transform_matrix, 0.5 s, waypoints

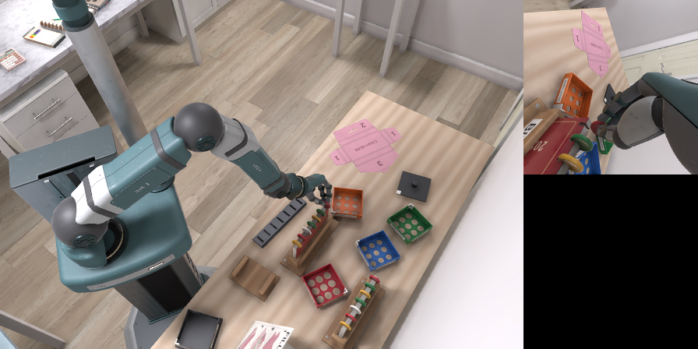R 55 613 173, 38 30 -87, -54 84 5, 0, tips 15 39 123, 23 54 125, 6 54 125. Base. Camera 604 266 1285, -54 15 -83, 37 93 -7
matrix: -0.751 -0.539 0.382 0.055 -0.452 0.841 0.298 0.613 -0.482 0.051 -0.875 0.173; gripper: 0.000; thumb: 0.015 0.039 0.123; index: 0.023 0.054 0.125; middle: 0.006 0.054 0.125
base: 0.000 0.000 0.000

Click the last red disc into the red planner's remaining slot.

matrix: -0.752 -0.539 0.380 0.053 -0.453 0.841 0.296 0.611 -0.479 0.051 -0.876 0.168; thumb: 0.017 0.057 0.117; index: 0.021 0.044 0.121; middle: 0.005 0.046 0.121
